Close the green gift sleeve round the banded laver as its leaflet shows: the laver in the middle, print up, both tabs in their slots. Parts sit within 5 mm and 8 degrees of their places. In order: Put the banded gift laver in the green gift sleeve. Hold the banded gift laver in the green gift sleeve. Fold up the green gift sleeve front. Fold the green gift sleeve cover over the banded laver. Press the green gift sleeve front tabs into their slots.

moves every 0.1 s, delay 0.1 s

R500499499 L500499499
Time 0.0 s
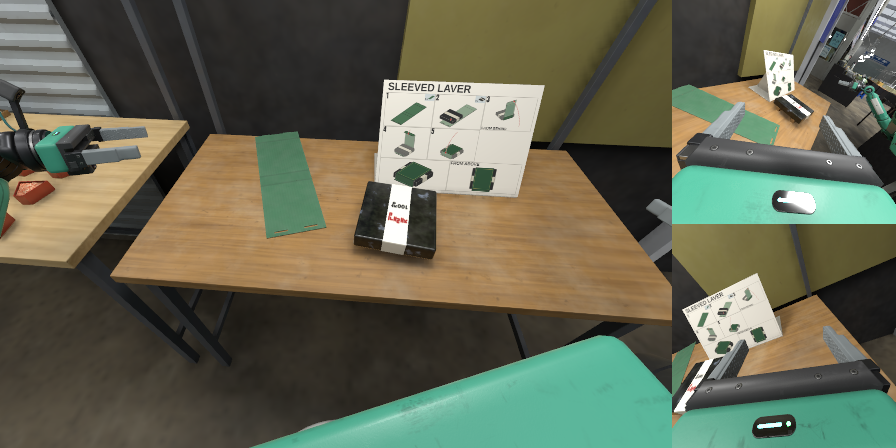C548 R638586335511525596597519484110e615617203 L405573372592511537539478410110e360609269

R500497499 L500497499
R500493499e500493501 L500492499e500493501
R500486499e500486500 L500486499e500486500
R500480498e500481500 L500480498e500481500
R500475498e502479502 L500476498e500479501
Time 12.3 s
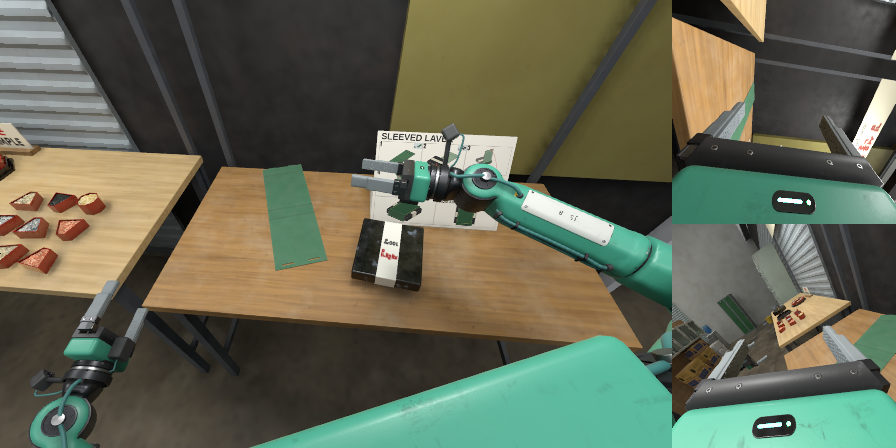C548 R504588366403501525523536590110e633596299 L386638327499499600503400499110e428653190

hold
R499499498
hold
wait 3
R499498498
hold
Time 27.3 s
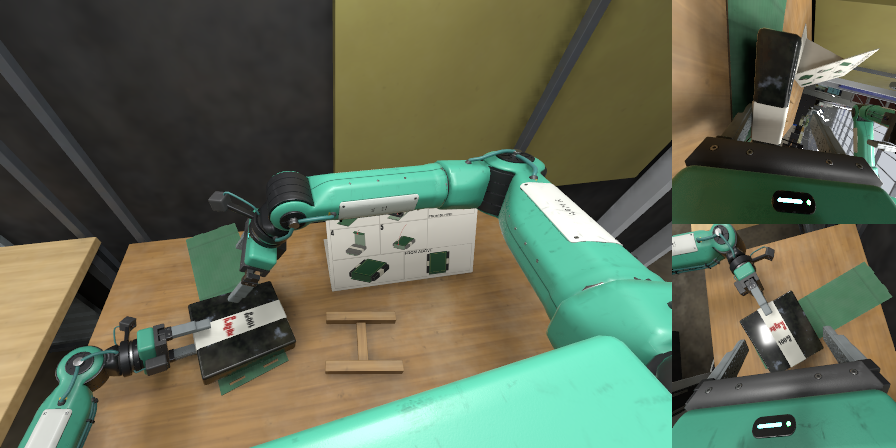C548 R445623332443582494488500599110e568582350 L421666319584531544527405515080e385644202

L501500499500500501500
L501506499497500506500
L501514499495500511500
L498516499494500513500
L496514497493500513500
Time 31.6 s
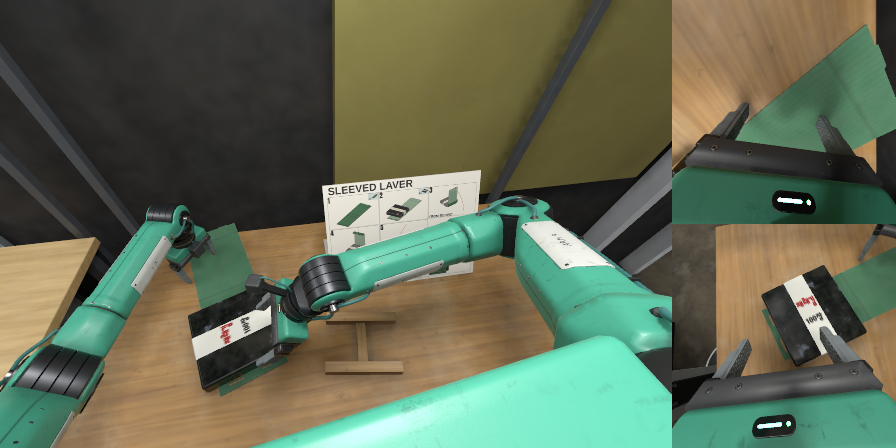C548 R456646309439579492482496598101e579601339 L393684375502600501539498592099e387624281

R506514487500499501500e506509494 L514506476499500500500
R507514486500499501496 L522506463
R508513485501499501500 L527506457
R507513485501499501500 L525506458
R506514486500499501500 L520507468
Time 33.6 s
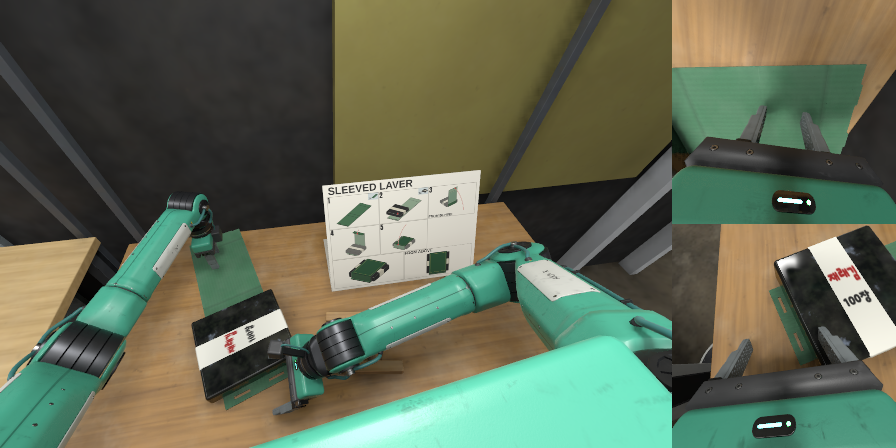C548 R461672294436576491478493597097e583618327 L403682382502600496469504595050e395620291

L499498512500489500500
hold
R500503499499500499500
hold
hold
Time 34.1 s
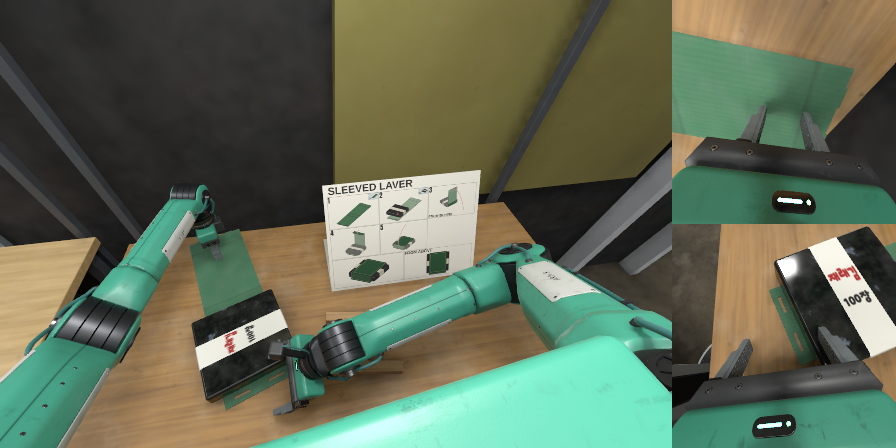C548 R461672294436576491478492597097e584618327 L403681388503600496454505589050e399615297

hold
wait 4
R501503498 L498499503500500500521
R502503497 L496500506500500500540
R503503496 L496500509500500500533
R503502495499500499497 L497501508500501500529
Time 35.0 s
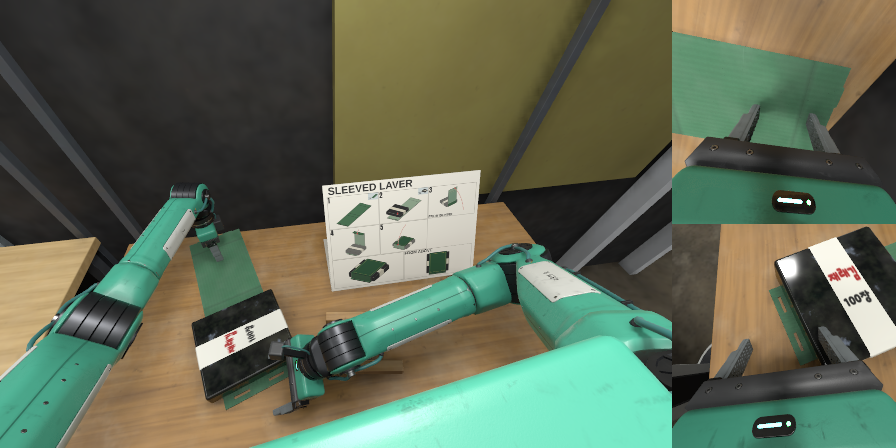C548 R461672294435576492478492597097e584619327 L402682389503600496454505589079e401613299

R503503494 L498501507
R503503494 L498502505
L498504503
L500506500
L500503498
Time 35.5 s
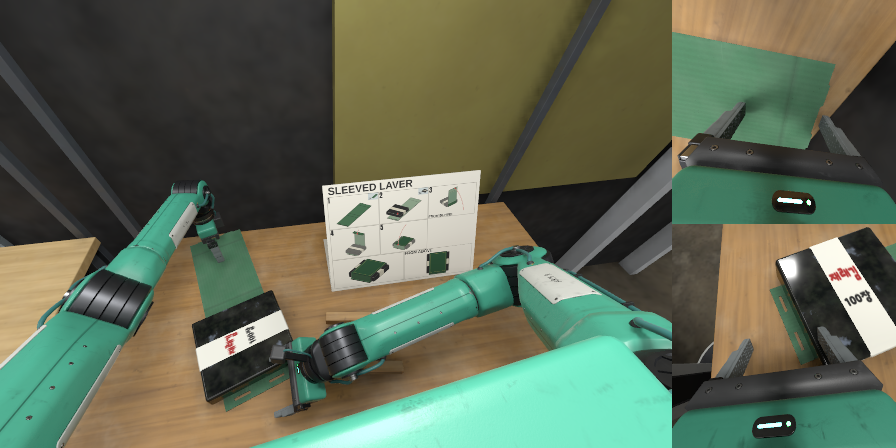C548 R461672293435576492478491597095e584619326 L401683393503600496455505589108e406607305

L500503497500500500503
hold
L500503498499500500500
hold
hold
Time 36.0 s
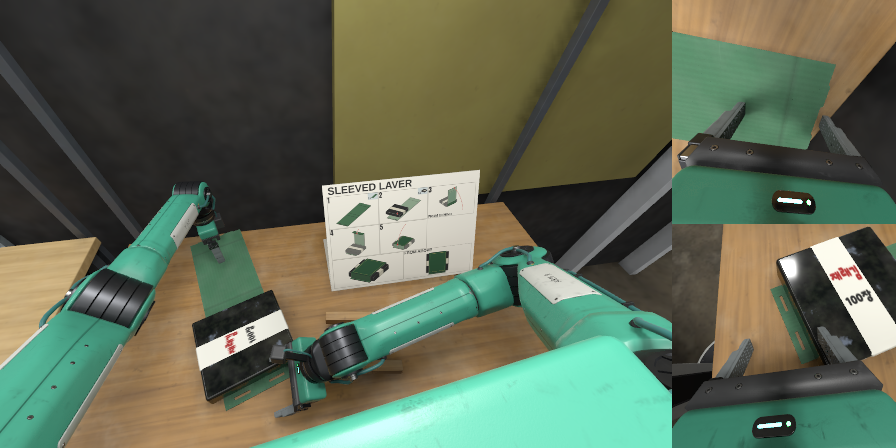C548 R461673293435576492478491597095e584619327 L400684394502600497454504589109e406607306

R501496498e497493507 L501502496
R501491498e497491508 L503501493
R499491499e498494505 L504501491
Re499498502 L505501488e493505494
L507501485
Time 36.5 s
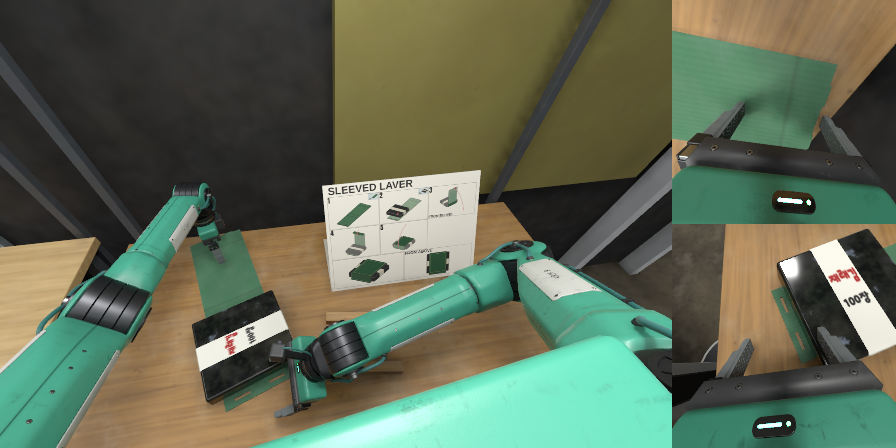C548 R462670292436576491478493597094e584617327 L401684392502600497454503589110e404609302

L507501484
L508501483
R500499500 L509501481
L509501481
L508501482
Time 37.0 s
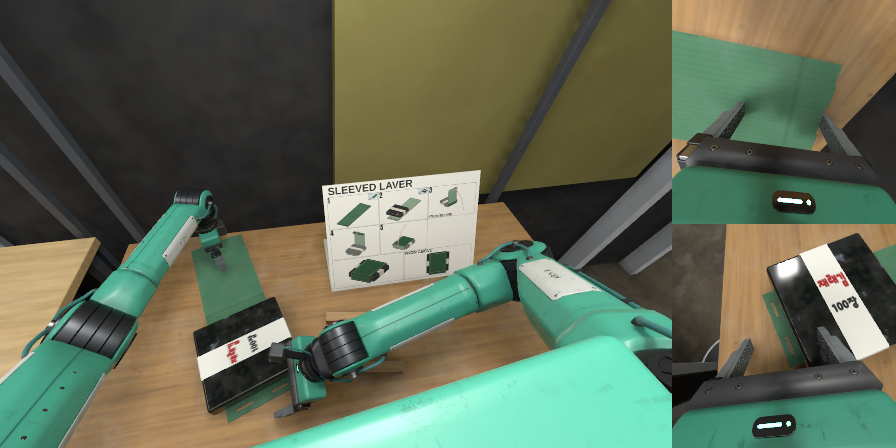C548 R462670292436576491478493597094e584617328 L405684386502600497454503589110e398616295

L507501485
L506500488
L506493489499500498500
L508486486500500495495
L513486476501499491500
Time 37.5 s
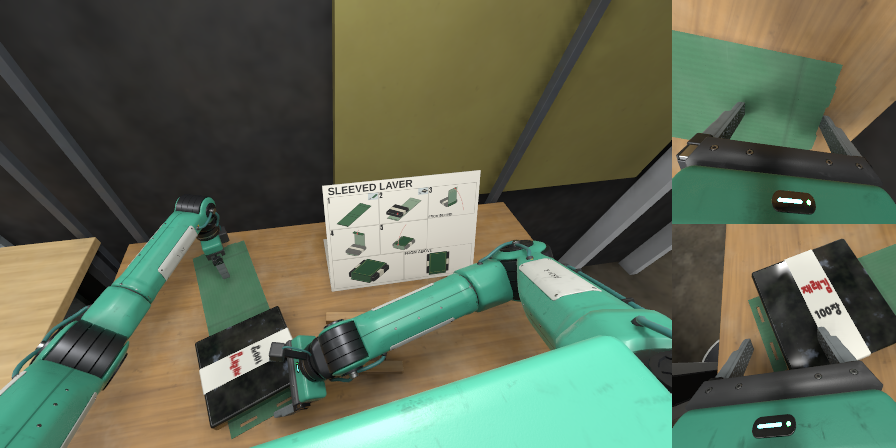C548 R462670292436576491478493597094e584617328 L408683379503600496454505589110e394621289

L521493463501498487494
L524496457501498485500
L525496457502499484496
L525496457502499484500
L525497458502498484497
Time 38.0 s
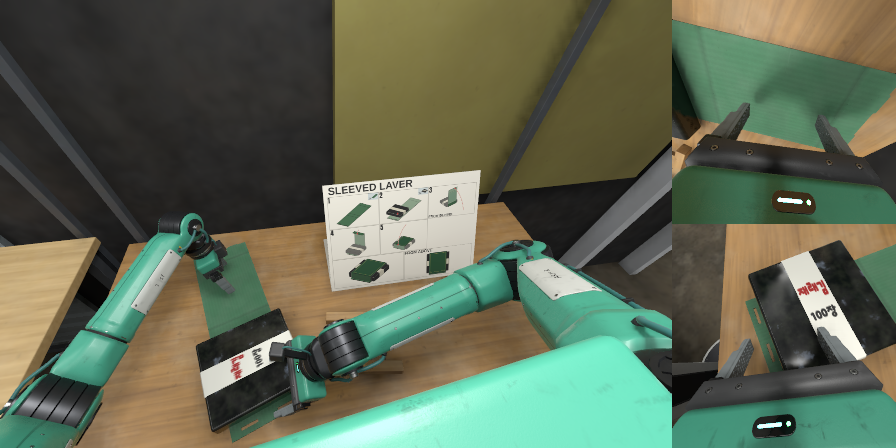C548 R462670292436576491478493597094e584617328 L418679361525597499454512588097e386632271

L523498461501498486500e500520461
L520500466501499488500e503517466
L513504479501500492500
L506508490500500497500
L502506497
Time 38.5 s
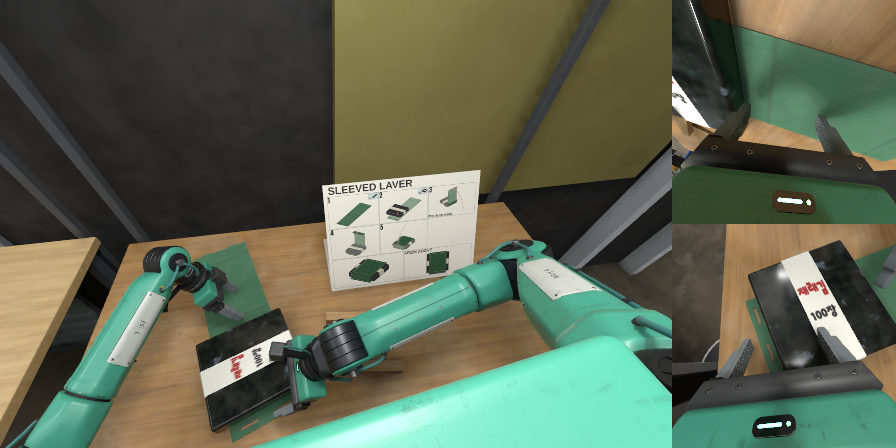C548 R462670293436576491478493597094e584617328 L428679344546589503456520587094e385641252

hold
hold
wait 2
R501499498
hold
hold
